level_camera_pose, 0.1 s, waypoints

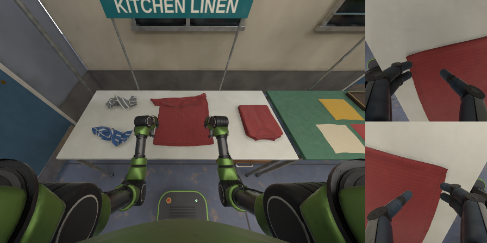R 191 786 459, 4 100 3, 35 1 -94, 56, tips 0 -37 145, 12 36 146, -12 36 147. L -206 786 461, -4 100 2, 35 -1 94, 55, tips 0 36 145, 12 -36 146, -12 -36 147. Base. Head 0 55. Camera 1672, 0 82 57, 100 0 0
R548696365504600503535501406056t500500500i500500500m500500500 L449697365496600502535499594055t500500500i500500500m500500500 B500500500 E500500

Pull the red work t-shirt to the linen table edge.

R547702357504600502534500406055 L453702358497600501535500594055i500499500 E500499
